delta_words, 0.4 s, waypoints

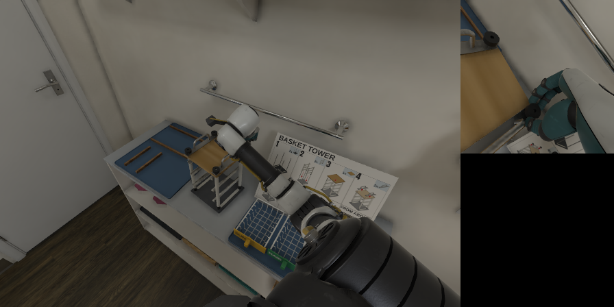R 43 532 599, 0 100 0, 18 0 98, 19, tips 15 30 125, 24 64 125, 6 63 125, -10 43 56, -22 42 51. Base. Head -43 43. Camera 786, 0 68 73, 100 0 0

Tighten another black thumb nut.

R away 1 ccw 34 open 7t500497500i500504500m500504500r499500500l500500500 B500500500 E501499
